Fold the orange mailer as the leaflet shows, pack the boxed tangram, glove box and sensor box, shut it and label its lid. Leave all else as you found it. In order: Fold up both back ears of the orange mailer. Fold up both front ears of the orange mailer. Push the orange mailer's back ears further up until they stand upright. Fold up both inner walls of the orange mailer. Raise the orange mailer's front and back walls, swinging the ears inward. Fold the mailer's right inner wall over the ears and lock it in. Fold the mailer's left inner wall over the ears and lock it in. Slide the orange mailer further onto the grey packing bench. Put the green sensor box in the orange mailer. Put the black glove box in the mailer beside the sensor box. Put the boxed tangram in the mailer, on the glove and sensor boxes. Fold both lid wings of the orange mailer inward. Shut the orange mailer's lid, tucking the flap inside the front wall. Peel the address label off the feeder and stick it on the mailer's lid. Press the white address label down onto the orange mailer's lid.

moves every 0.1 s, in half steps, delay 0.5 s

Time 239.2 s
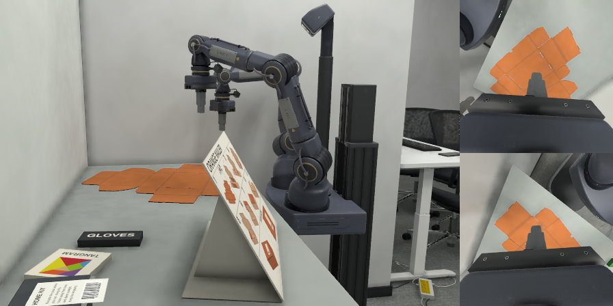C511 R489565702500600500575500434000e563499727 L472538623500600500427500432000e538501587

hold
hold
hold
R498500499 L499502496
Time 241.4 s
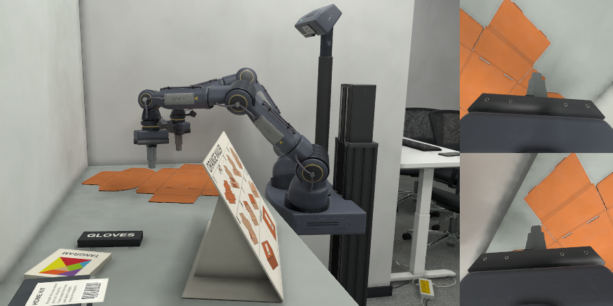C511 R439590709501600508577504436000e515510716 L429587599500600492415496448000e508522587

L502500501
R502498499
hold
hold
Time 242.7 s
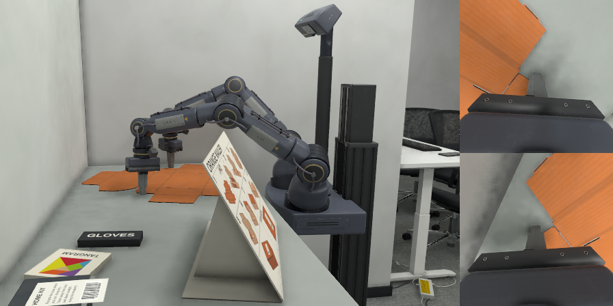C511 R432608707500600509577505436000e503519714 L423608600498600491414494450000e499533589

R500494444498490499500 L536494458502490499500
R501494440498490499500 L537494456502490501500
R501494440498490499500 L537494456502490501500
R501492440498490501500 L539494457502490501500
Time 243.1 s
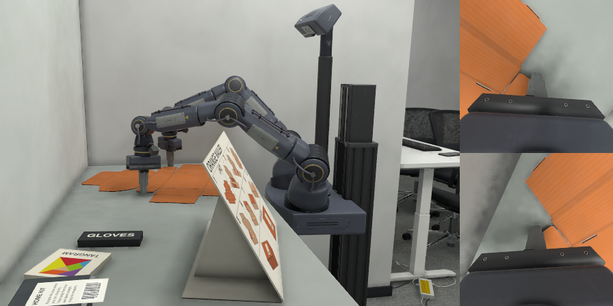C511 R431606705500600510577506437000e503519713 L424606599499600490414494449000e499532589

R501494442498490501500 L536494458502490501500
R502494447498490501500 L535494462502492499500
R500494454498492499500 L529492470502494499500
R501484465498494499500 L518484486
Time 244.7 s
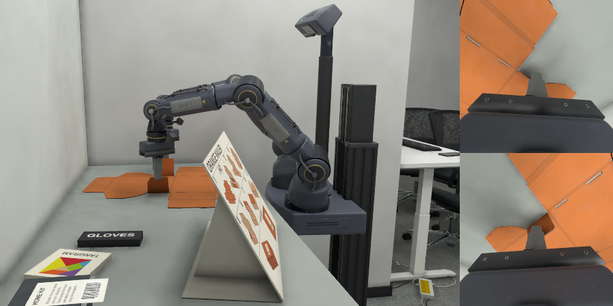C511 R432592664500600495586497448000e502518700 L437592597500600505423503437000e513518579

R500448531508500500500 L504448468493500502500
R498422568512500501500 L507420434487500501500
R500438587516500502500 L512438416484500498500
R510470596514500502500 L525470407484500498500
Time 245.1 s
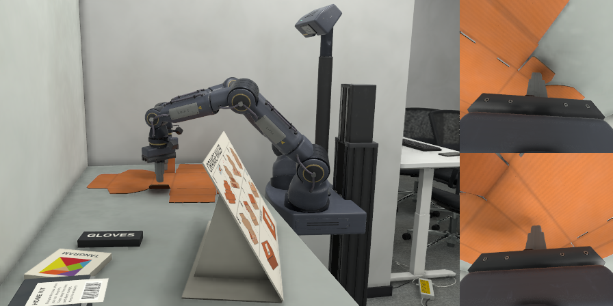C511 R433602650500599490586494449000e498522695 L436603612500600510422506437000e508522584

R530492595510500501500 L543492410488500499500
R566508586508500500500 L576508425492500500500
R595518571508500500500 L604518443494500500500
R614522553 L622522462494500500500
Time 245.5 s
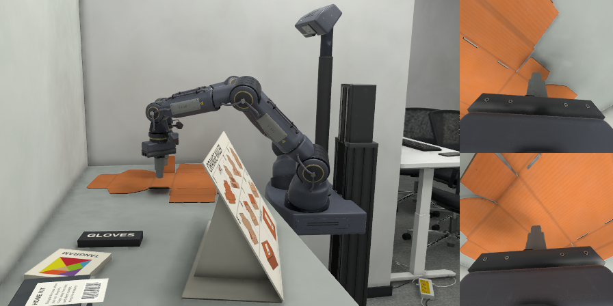C511 R433592661499600497586499448000e502518697 L437592601500600502422501437000e512518582

R620526547504500499500 L628526472
R619526542504500499500 L624526477496500499500
R620528538504500499500 L624528479496500499500
R617536535504500499500 L621536483
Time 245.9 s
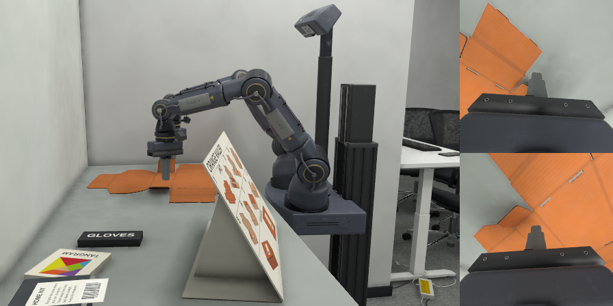C511 R441592676499600503586503449000e509512705 L448592587500600496422497437000e520513576

R606542528 L611542488497500497500
R580544517 L582544495
R552540506 L553540504
R527528493 L526528511
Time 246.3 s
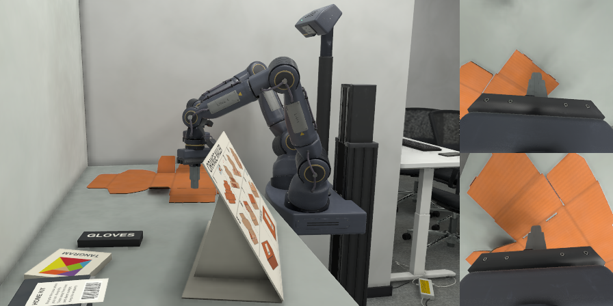C511 R468598687499600507586505449000e530502715 L476598580499600493422495437000e544502570

R511514482 L508514517
R506508479 L501504519
R503506480 L498504522
R503498488 L500494516
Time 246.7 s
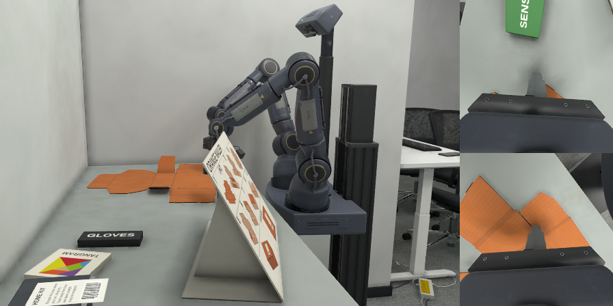C511 R484606691499600508586505449000e538500719 L493606579500600491422495437000e553500569

R502486492 L498484514
R502470494500500500500 L500466508
R503456488 L501456511502500501500
R504446478496500501500 L501448521504500501500
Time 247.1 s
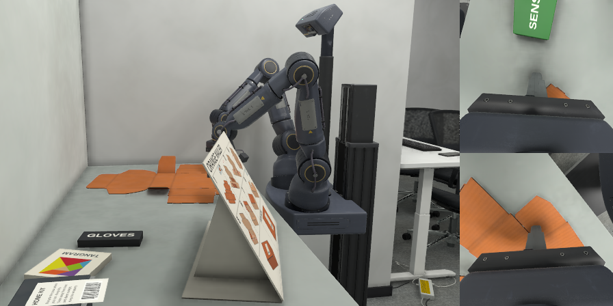C511 R486608688499600508585506448000e537500718 L495608581500600490422494437000e552500569

R503444466492500500500 L499446535508500500500
R503450449486500498500 L496448553514500502500
R507460436484500498500 L497458565518500503500
R508476423482500499500 L496476576518500501500
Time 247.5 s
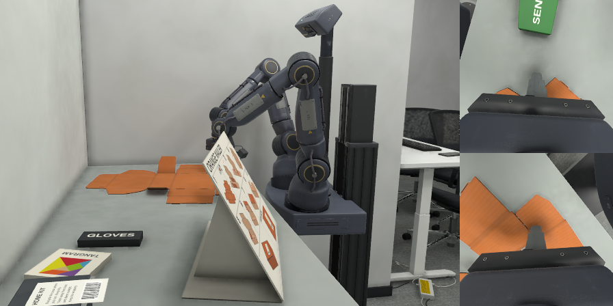C511 R487604687499600508586505449000e539500718 L494604583501600491422495437000e554500569

R507494419484500500500 L497494582516500500500
R506516417486500498500 L494516583512500501500
R507534419490500499500 L497534582510500501500
R508558430 L497560572
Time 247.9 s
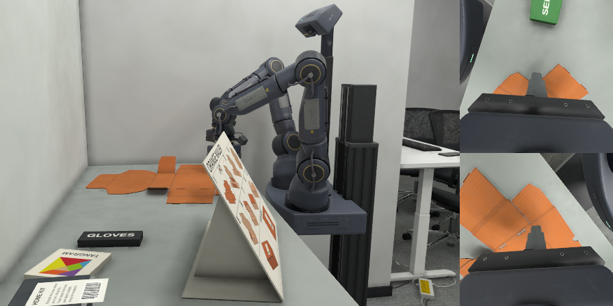C511 R487594678499600501586501448000e543499719 L494594592500600498422498437000e559499569

R507566450 L499566551
R503516490502500501500 L501516511498500501500
R498450531506500502500 L504450470494500500500
R499424564512500501500 L509422436487500501500
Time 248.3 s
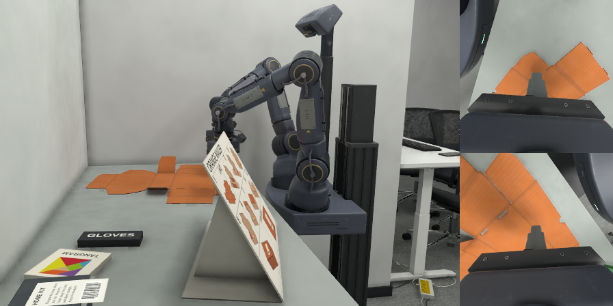C511 R488595660500600491585495448000e537499714 L492595610499600509422505437000e553499572

R496438586516500500500 L506438415484500500500
R482470597515500500500 L497470402486500498500
R470490606512500501500 L486492391488500499500
R454510610510500501500 L468508386492500500500
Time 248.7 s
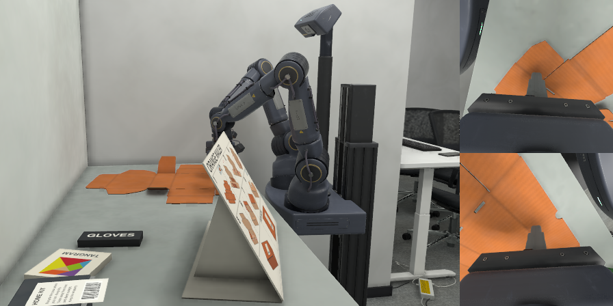C511 R489601655500600491586495448000e531500710 L492601615499600508422505437000e546500574

R436518613508500500500 L454518380492500500500
R423524608506500500500 L442524383492500498500
R424522598506500502500 L440524391
R451516566 L459516429496500501500
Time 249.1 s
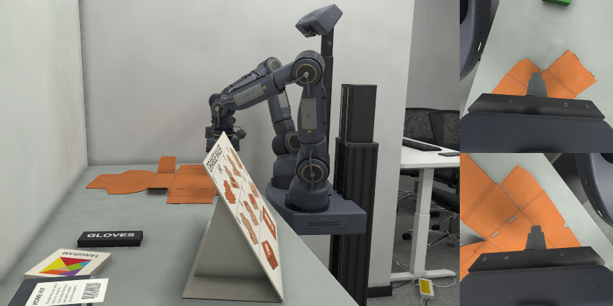C511 R485590675500600501586501448000e542499718 L492591595500600498422499437000e558499570

L486504474
R501498502
hold
hold
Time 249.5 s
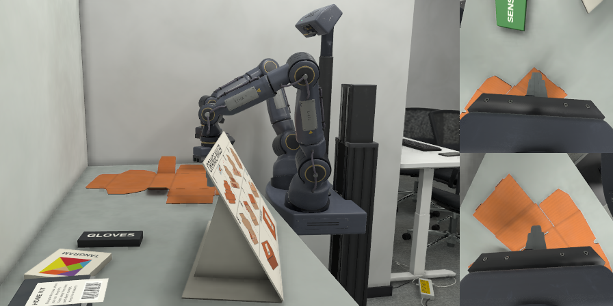C511 R473594695500600505586503448000e538500719 L482594573501600494422497437000e553500568

hold
R501498498
L501498502
hold
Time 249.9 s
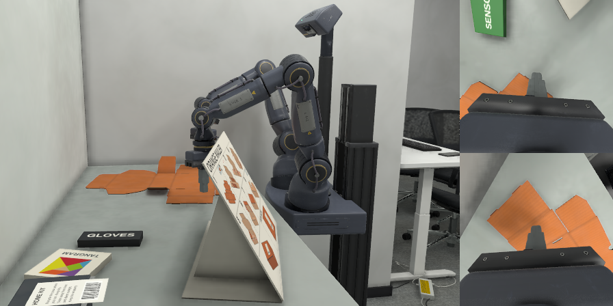C511 R468596700499600506586504448000e535501720 L478596567500600493422496437000e548502567

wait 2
R469516537502500501500 L474518458498500499500
R440536571504500501500 L448536422
R441554565 L451554429498500499500
R466554534 L472554464
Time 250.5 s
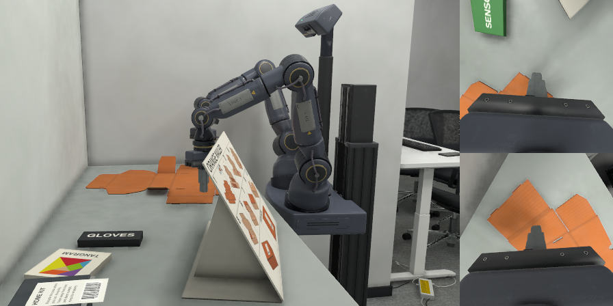C511 R468595700499600507586504448000e535501720 L478596567500600493422496437000e548502567

R489532510 L490532489
R499512504 L499512496
hold
L502498501
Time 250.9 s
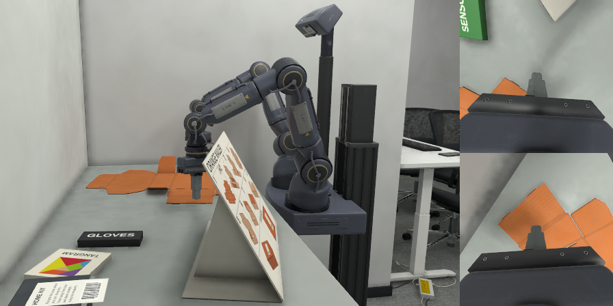C511 R459602710499600508586505448000e527505720 L471602556501600492422496437000e539506565

R504498499 L502496507
R520496495 L511494530
R537492493500502500500 L522492556
R552486491 L531488579498502499500
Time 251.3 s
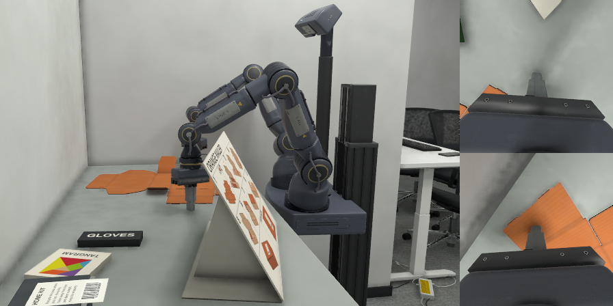C511 R458606711499600508586505449000e524506720 L469607555500600492422495437000e536508565

R561486489500502500500 L537486593
R567488489500502500500 L540486600500502500500
R567490489 L543488596
R565496488500502500500 L550494592500502500500
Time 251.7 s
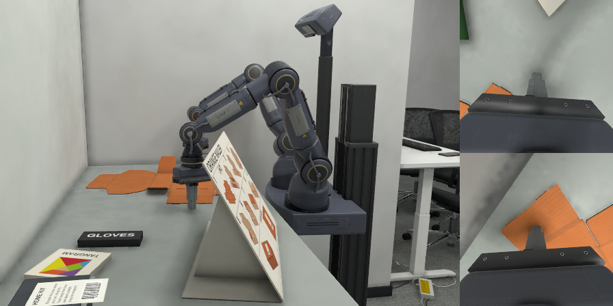C511 R461606710499600508585505448000e526505720 L471606560500600492422495437000e538506566

R563502488 L556500583
R557506488 L557506567
R546508492 L552508547
R524506494 L533506523
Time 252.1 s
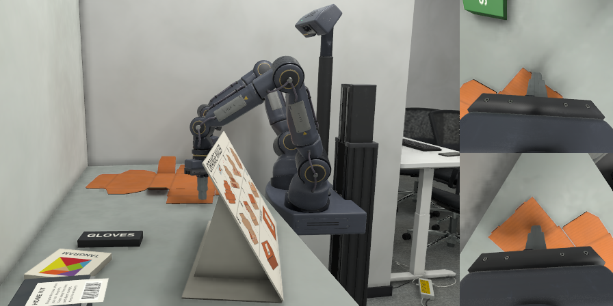C511 R474604708499600508585506447000e537501722 L479603580500600491421494438000e543502571

hold
hold
R502498501
hold
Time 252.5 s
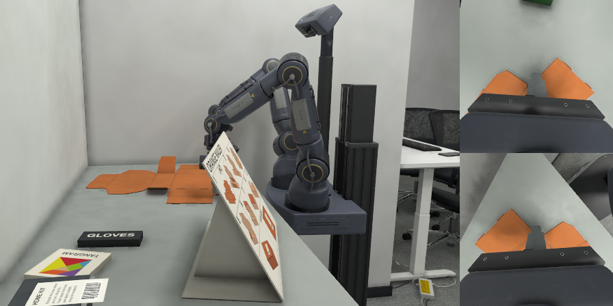C511 R484604706498600508584506446000e544500723 L489604593500600490421494439000e547501573

hold
hold
R502498501 L502498499
hold
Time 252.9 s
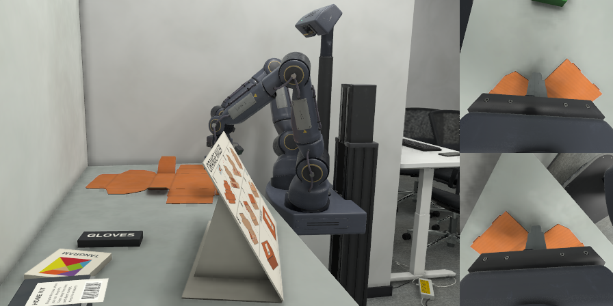C511 R486605706499600508584506447000e545500723 L491605595500600491421494439000e548500573

L502500499
hold
R502500501
R504506501501500498500 L502506501
R507520498 L503520503502502501500
R506526493 L505526505502502499500
R503518488 L503518511
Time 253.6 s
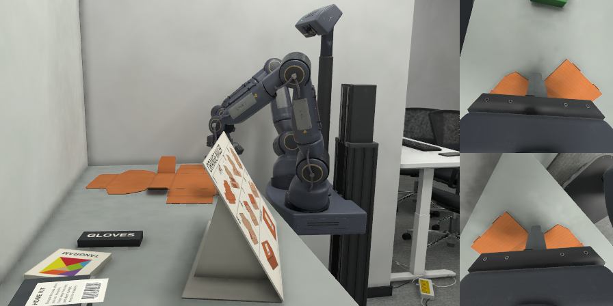C511 R486605706499600508584505446000e546500723 L491605595500600491421494439000e548500573

R502506486 L502506515
R501506480 L501508521
R502502478 L501502521
R502492484 L502492517
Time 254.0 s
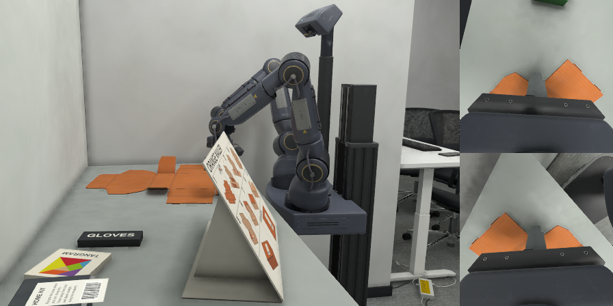C511 R487608706500600509584505447000e543500722 L492608595500600491421495439000e546501573

R502486484 L502486499
R502484469 L507486481502498501500
R503488451498498499500 L510490463
R502492438498496499500 L513492452502496501500
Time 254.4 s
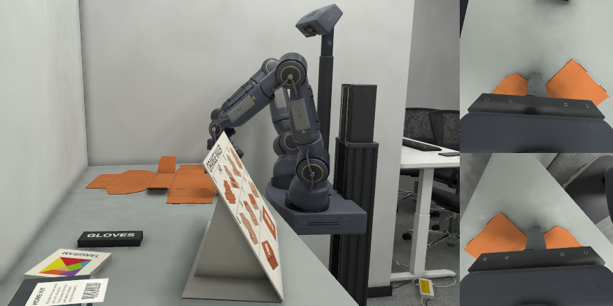C511 R487608704500600510584505446000e542500722 L492608596501600491421495439000e545501574

R501492436 L512492449
R503492443498498501500 L512492456502498501500
R504488455 L510488472502498501500
R502478469 L506478493
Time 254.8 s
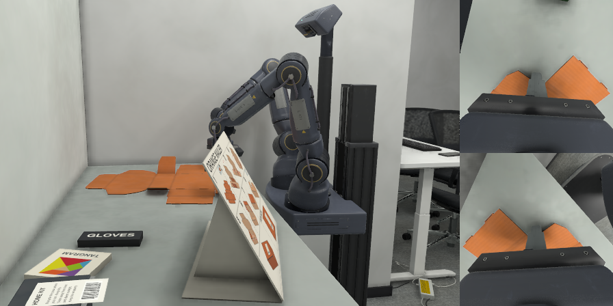C511 R487606700500600510584505447000e542500721 L492606595501600491421495439000e548500572

R503464474494498500500 L500464515504500501500
R502450468492498500500 L498450531508500502500
R505448450486500498500 L497446549512500501500
R506452431482500499500 L496452569518500501500
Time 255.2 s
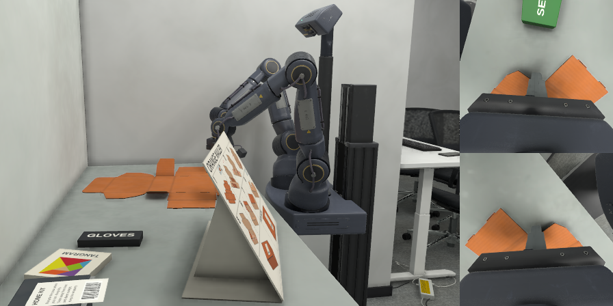C511 R487605689500599510585505448000e539500719 L494605584501600491422495438000e554500570

R506468417480500499500 L494468583520500501500
R507490413482500499500 L493490587520500503500
R506506415484500500500 L496504584516500502500
R508524415485500500500 L498524584512500501500
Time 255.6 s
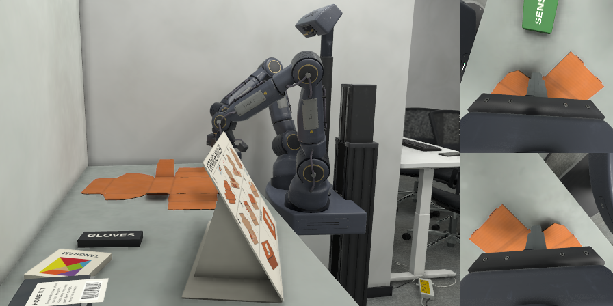C511 R488597685500600508586504449000e543499719 L494597586500600493422496437000e559499569

R508546423490500499500 L496546578508500500500
R507568436 L497570565
R505546466500500500500 L499546535
R501478511504500501500 L503478488496500501500
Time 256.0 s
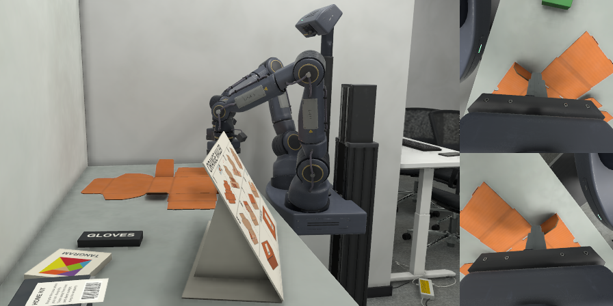C511 R488592671501600497586498448000e542499718 L493592600500600504422502437000e558499570

R499430551510500503500 L507430450489500501500
R498426578516500502500 L508426423484500500500
R490454592516500500500 L502454407484500498500
R478480596513500499500 L492480398488500499500
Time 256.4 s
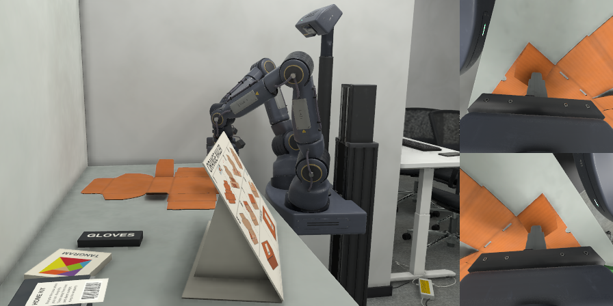C511 R489601655501599490586494449000e532500711 L492601616500599510422506437000e547500574

R454496585 L471504401
R423506564502500501500 L438520413502500501500
R398510541498500499500 L409532430508500500500
R385512521496500501500 L395536445512500501500
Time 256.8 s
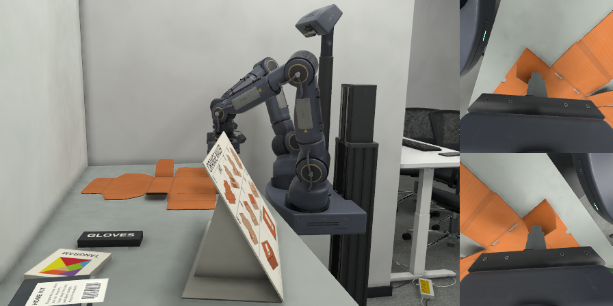C511 R489593662500600496586498449000e538499715 L493593609499600504422502437000e554499572

R382510508494500500500 L388538455514500502500
R380510501494500500500 L384536463516500502500
R383510498494500500500 L383532475516500502500
R382510493493500502500 L377528486518500503500
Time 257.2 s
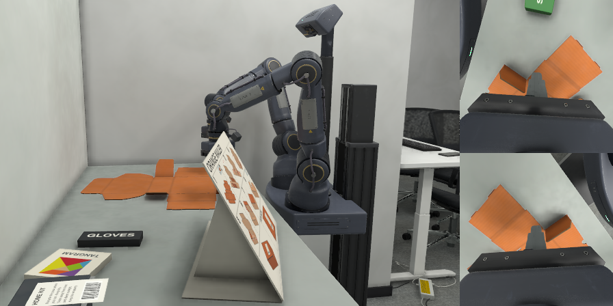C511 R477591680500600501586500449000e535501717 L484593588500600501422501437000e550501570

R397508489 L392522494516500502500
R420504489496500501500 L416514498514500504500
R451502491 L448506503510500503500
R478500496 L476502504
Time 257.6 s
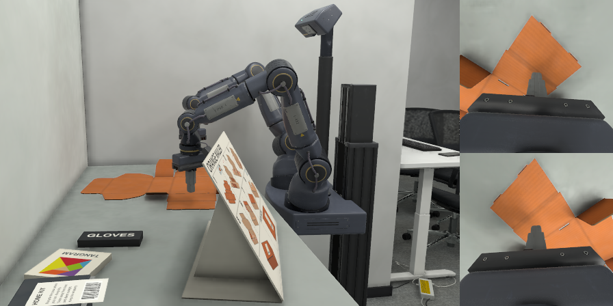C511 R452594682501600497586497449000e517508712 L461601578500599511422507438000e529510567

hold
hold
hold
hold
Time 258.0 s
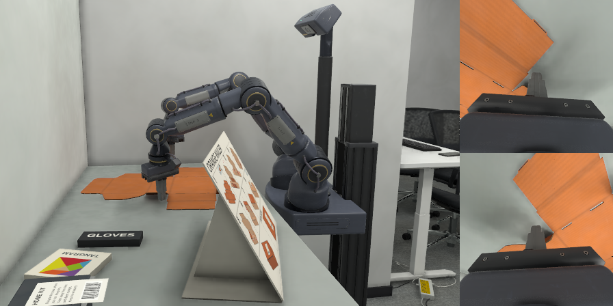C511 R434595680501600494586496449000e505516708 L442605577499598521422513439000e516520566

R502496492 L499492512506500502500
R501494482 L496486524512500501500
R501486467 L497472528512500501500
R504482455 L499464529510500501500
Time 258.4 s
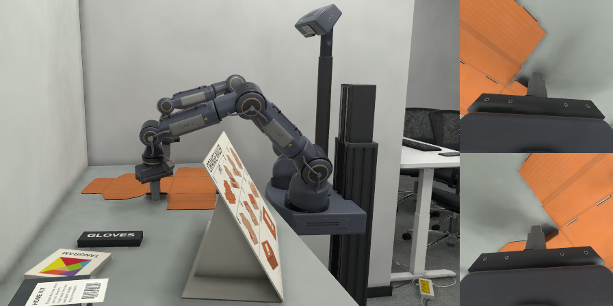C511 R431596679501600493586495449000e503518708 L438606577499597523422513439000e514523566

R506482446 L499458535504500501500
R506488439 L499460541498500499500
R507500436498500501500 L499462551488500499500
R507510436496500501500 L497468557482500499500
R506524438494500500500 L498478570478500498500
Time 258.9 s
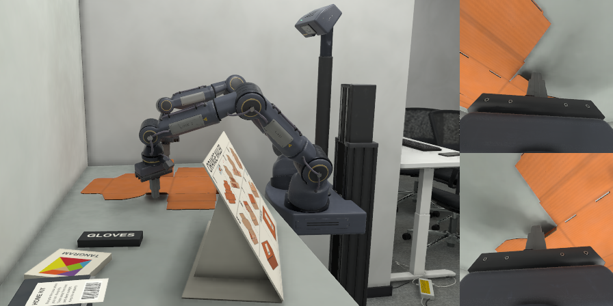C511 R431594675501600493586495449000e502518705 L437602581498596529422517440000e514523566

R505536443 L496492576480500499500
R504550455496500499500 L495512579484500500500
R505554464498500499500 L496530578487500501500
R503542480 L498558570
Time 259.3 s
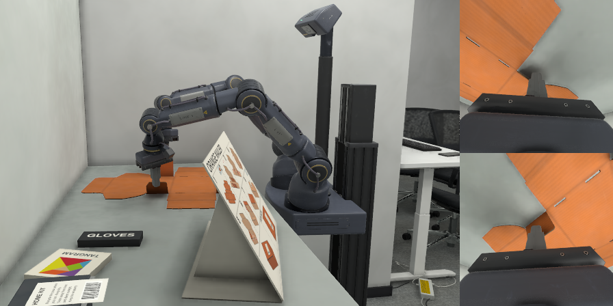C511 R432592664501600493586496449000e502518700 L437595588498596527422516439000e514520570

R502516494 L499566551498500499500
R499470518504500501500 L502516509496500499500
R499430543508500500500 L504452470492500500500
R498420568514500502500 L507422434487500501500
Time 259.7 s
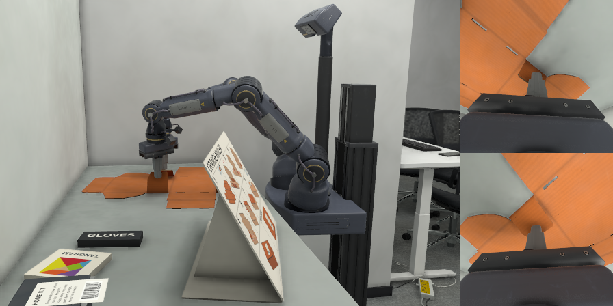C511 R433601652501599490586493449000e498522694 L436594605499599513422507438000e511519584

R497436588516500502500 L511436414484500500500
R504468600514500502500 L519468399486500498500
R516492610510502501500 L530492394490500499500
R539510618508500500500 L553508388492500500500
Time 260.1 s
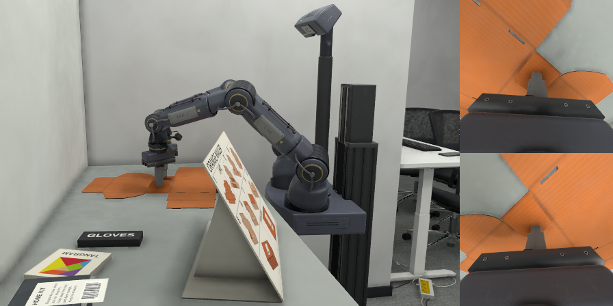C511 R432601652501600491586495449000e499521695 L435601612500600509422505437000e509520587

R557516621508500500500 L571516389492500500500
R571520622508500500500 L588520389494500498500
R575524615 L591524398494500498500
R576532611504500499500 L591532400
